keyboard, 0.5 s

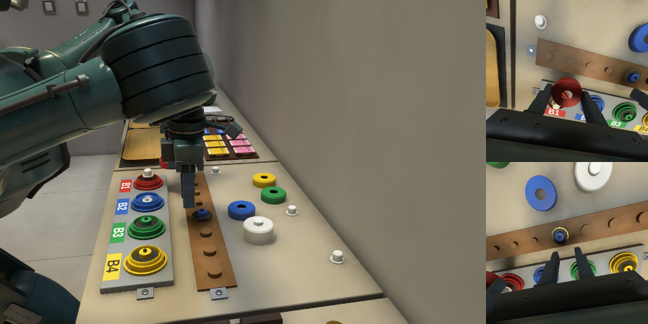R -97 331 656, -1 100 0, 22 0 -98, 30. L -151 312 808, 0 100 0, 22 0 -98, 55. Base. Camera 391, 1 37 93, 100 -2 0

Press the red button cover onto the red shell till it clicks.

R> d22 f10 w13 L> a29 f2 w5 x11
